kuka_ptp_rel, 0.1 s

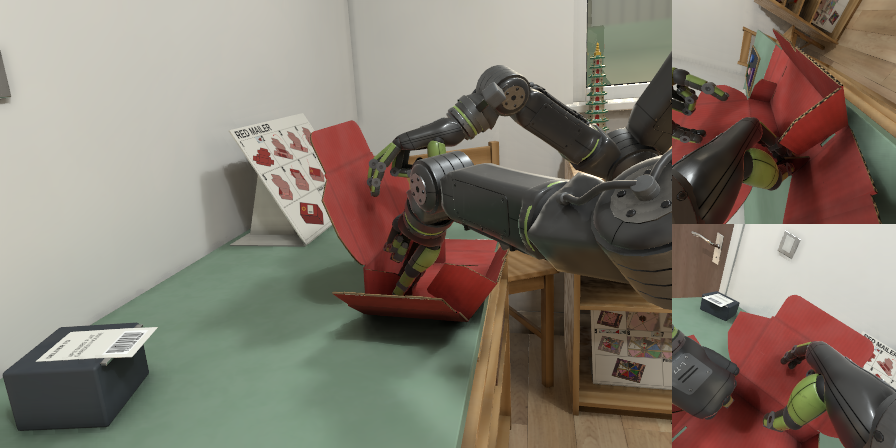R joints 27 16 -32 111 11 -71 34, 539 -55 942, 27 23 -93, 94 14 31, 77, tips 15 1 125, 24 92 126, 6 94 125, -10 40 66, -22 39 59. L joints 42 29 -59 91 -126 47 129, 529 43 823, 50 2 -87, -3 100 1, 0, tips 14 -38 124, 24 -50 125, 7 -51 124, -10 -43 56, -22 -42 50. Torso joints 451. Base. Camera 327 803 1132, 35 -90 -25, -94 -34 -10

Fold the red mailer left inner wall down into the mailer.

R: PTP_REL {A1 -2.97, A2 0.48, A3 1.25, A4 3.21, A5 -2.74, A6 -0.63, A7 2.65}
R: GRIP(77.1)
L: GRIP(0.3)
